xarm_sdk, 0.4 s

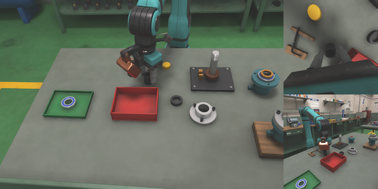R 506 -79 31, 0 0 -100, 66 75 0, 49. Camera 1178 55 662, -67 -16 -73, -16 98 -7
arm.set_servo_cartesian([505.5, -79.4, 30.9, 179.8, -0.1, 138.5])
arm.set_gripper_position(380)

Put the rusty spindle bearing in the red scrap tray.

arm.set_servo_cartesian([503.6, -69.5, 66.3, 179.9, -1.6, 132.2])
